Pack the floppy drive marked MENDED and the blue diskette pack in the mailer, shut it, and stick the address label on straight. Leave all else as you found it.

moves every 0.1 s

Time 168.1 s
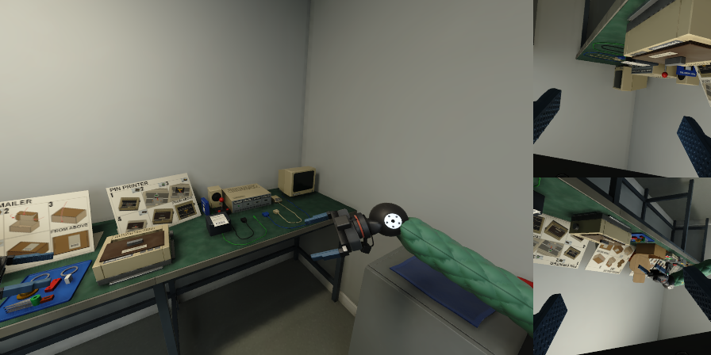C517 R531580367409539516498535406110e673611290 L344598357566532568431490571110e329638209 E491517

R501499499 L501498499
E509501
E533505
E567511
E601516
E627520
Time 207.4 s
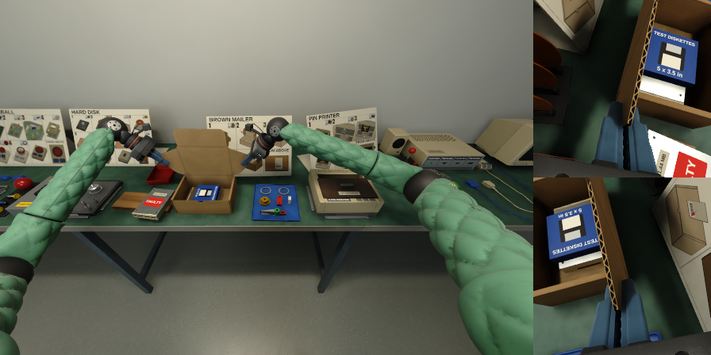C541 R474614411434575507510500600002e619589346 L395614411567574507510500400002e337615291 E500540

R499499486500523500500 L505498488500478500500
R499499487500524500500 L505498488500475500500
R498499489500521500500e498500501 L506498488500474500500
R496499491500519500500e493502503 L506498489500476500500
R495499490500522500500e489506504 L506499490499477500500
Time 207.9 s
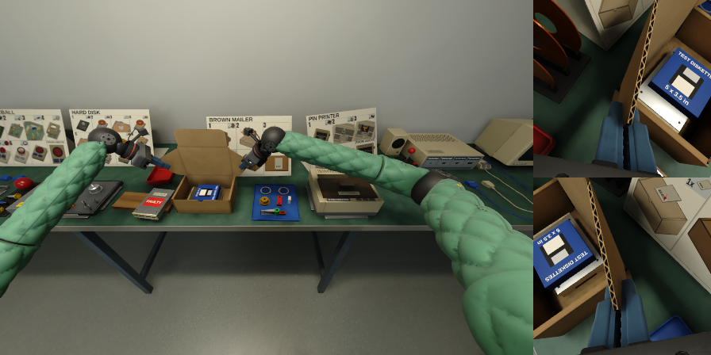C540 R473614406441574532548500588002e623589345 L397614406558574535551500414002e330616275 E500540

R494499490500522500500e486510504 L507499490499478500500
R494499491500520500500e483510505 L507498491500479501500
R493500491500520500500 L508498491500479501500
R492500491501522500500 L509499491501478500500
R491500490502524500500 L510499491502476500500
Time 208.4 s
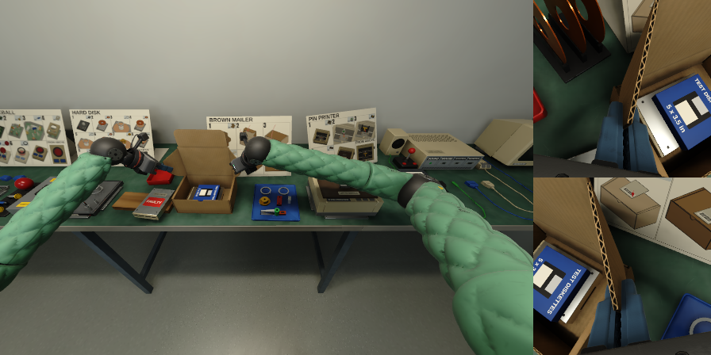C540 R469614402459574554579499562002e615594347 L401614402539573556581501441002e327617265 E500540

R490500490502524500500 L510500491502476499500
R489501491503525501500 L511501492503476499500
R489502491505525501500e460514509 L512502492504476499500
R489503491506524502500e459515507 L512503492506476498500
R489503492507523502500e459515505 L512503493507477498500
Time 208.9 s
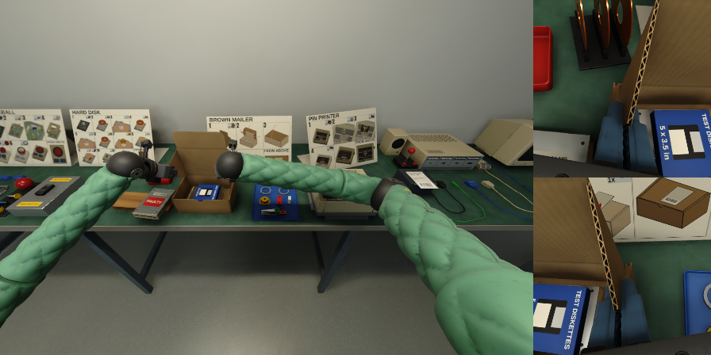C540 R464615398486567573598498520003e597601351 L406615398512567573598502482002e332626263 E500540

R490505492509522502500e460516503 L511504493509479497500
R492506492510517502500e468513501 L509505493511484497500
R494508491514512503500e478512499 L507507492514489497500
R496511490518508502500e486511498 L505510491519493498500
R499514489521504501500e493509497 L503513490522497499500
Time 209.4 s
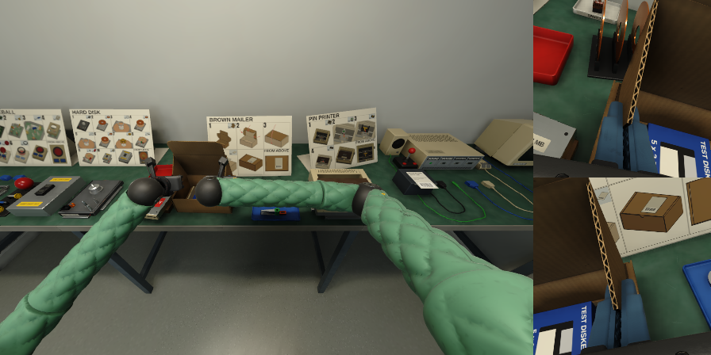C540 R460619394503546589600501496002e583607352 L409620395497545589600498505002e345644253 E500540

R500516489523501500500e498507497 L502515490524500500500
R502516491523500499500e500505497 L501514492522501501500
R502515494520499499500e499505498 L501513493519501501500
R502511496514499499500e499503499 L500508496513501501500
L501504498
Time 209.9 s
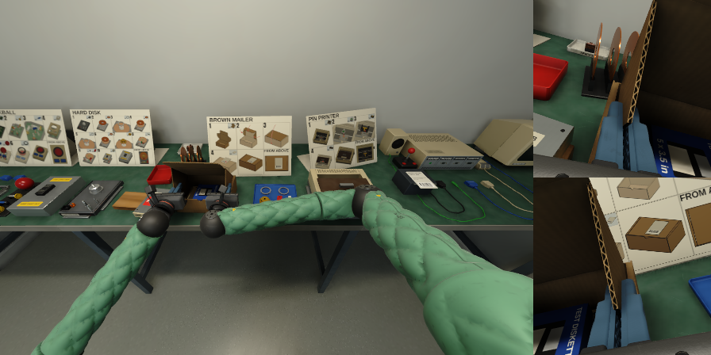C540 R460626392502514599600501497002e583609351 L409627392498513599600497503002e359659230 E500540

hold
L501498499499500501500
hold
R501498499500500500500
hold
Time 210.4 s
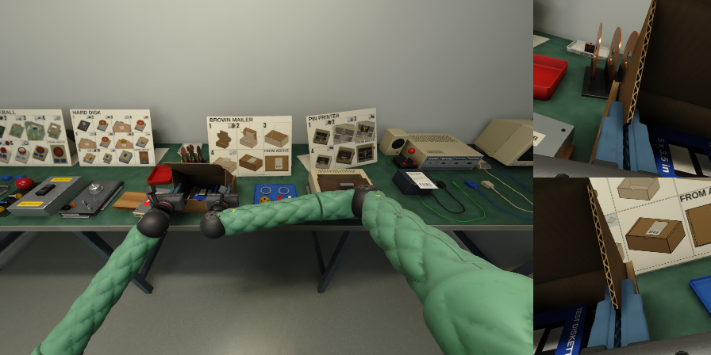C540 R460626391503514599600501497002e583609351 L409627392498514599600497502002e360659229 E500540

hold
hold
R501498499500500500500
hold
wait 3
R501499499501500500518
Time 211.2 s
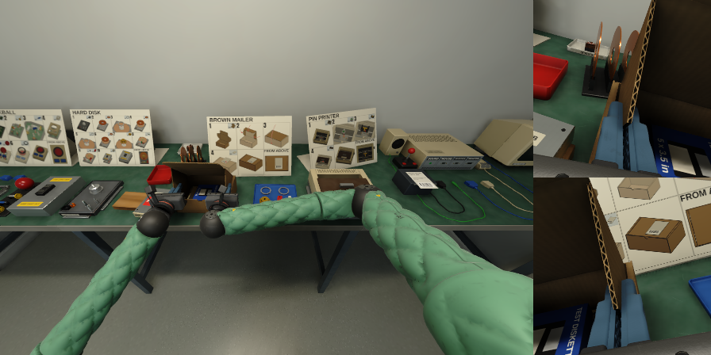C540 R460626391503515599600501497002e583609351 L409627392498514599600497502002e359659230 E500540

hold
hold
R501498499
R501498491500500501500
R501497478
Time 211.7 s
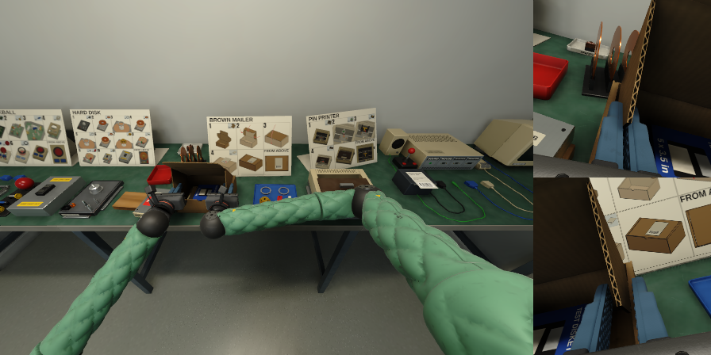C540 R460626390502514599600501497020e583609351 L409627392498514599600497502002e359659230 E500540

R500492467e493505499
R498482460499499500500e490500502
R496469462497498499500e489494505
R494454466495497499500e487488507
R493443471494496499480e486482510
